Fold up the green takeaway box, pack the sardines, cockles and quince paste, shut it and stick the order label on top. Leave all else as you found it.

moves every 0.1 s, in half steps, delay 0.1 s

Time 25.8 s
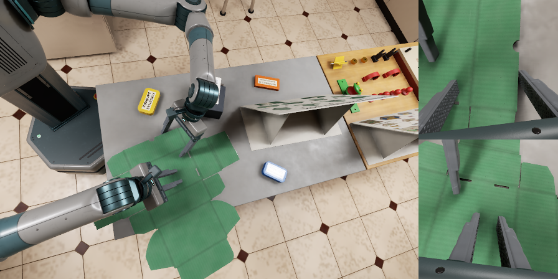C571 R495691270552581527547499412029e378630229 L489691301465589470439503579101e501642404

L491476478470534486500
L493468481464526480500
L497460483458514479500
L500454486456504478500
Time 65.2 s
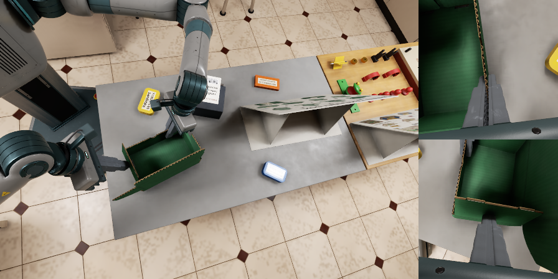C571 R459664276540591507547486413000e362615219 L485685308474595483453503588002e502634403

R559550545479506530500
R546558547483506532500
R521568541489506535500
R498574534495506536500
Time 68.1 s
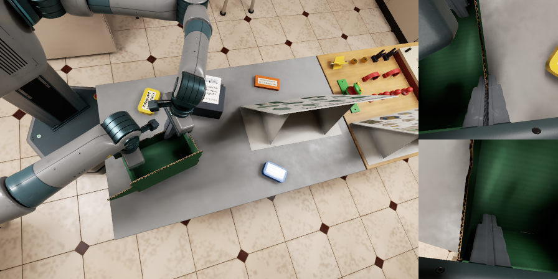C571 R456691284490599491548496412000e392620243 L484685307474595484454503589003e502633402

R533480503496500498500
R532454487493500493500
R528426466490500488500e499448506
R523410455489500486500e488438496
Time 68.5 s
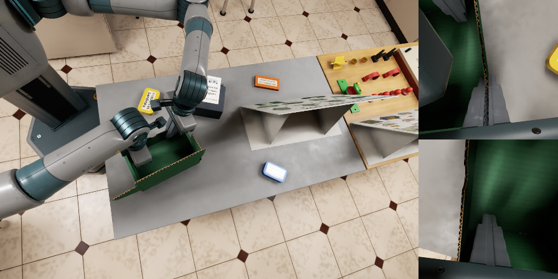C571 R461688284491599488547494412000e395619247 L485685308474595483453503588002e502633403

R521402447488500484500e483432492
R516402447488500484500
R506418456
R489442467
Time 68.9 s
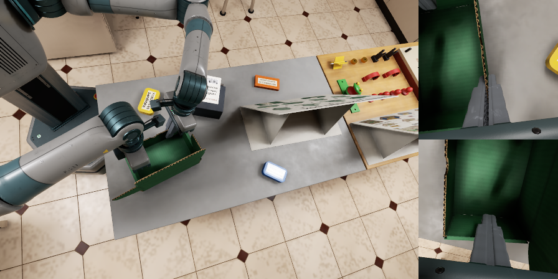C571 R465674277499598482547485413000e393609246 L485685308474595483453503588002e502633403

R478470476
R472492482
R478512488
R484528494
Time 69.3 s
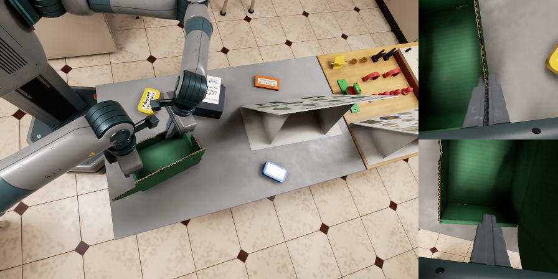C571 R462669273500598481546483413000e389605243 L485685308474595483453503588002e502633403

R492536498
R496536500
R497530499
hold
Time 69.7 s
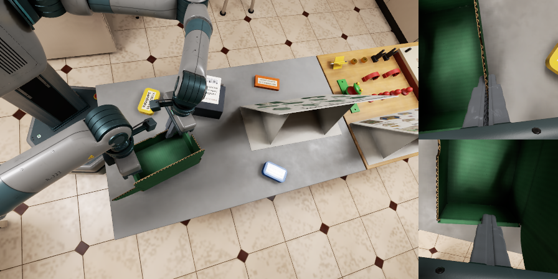C571 R461673272501598481546482413000e388607241 L485685308475595483453503588002e502633403

hold
L497500499499500503500
hold
hold
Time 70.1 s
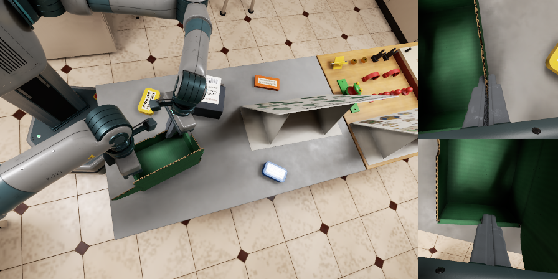C571 R461673272501598480546482413000e388607241 L485685308475595483453503588002e502633403

R490482495
R479448489502498496500e480468487
R466432479511496484500
R450430470520494468510
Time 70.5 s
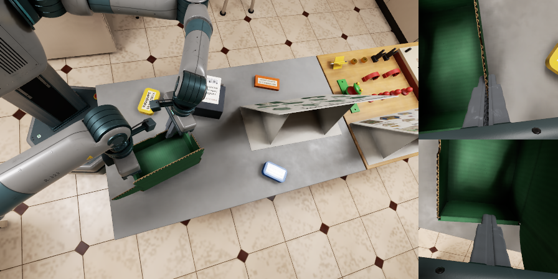C571 R460670272501598481547483413000e388607241 L485685308474595484453502588002e502633403

R442450464529492456509
R438472459536492449504
R438482459539492445500
R440486457539490445508
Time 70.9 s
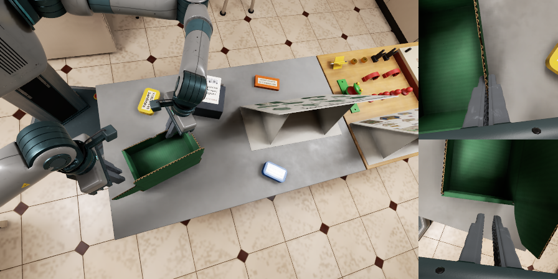C571 R452663266523597495546485413014e370606225 L485685308474595483453503588002e502633403

R446488451539490445500
R457490440540492447506e321606426
R483496421542494450500e338606446
R512502403540496456500
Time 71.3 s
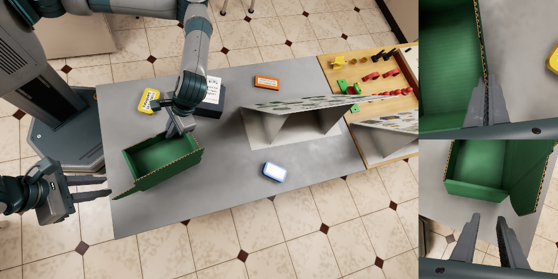C571 R445661259549586516547489412029e342620209 L485685308474595483453503588002e502633403

R540508392538496462500
R562510397534498467500
R584508442526498477500
R591506494518500484500
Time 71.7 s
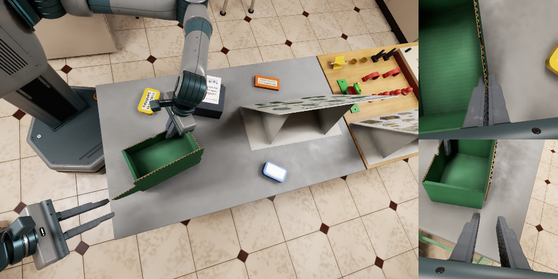C571 R451662243564570533548498412029e327634205 L485685307474595484453503588002e502633403

R564502545
R523498570
R489496573e503494501
R478494566499502498516
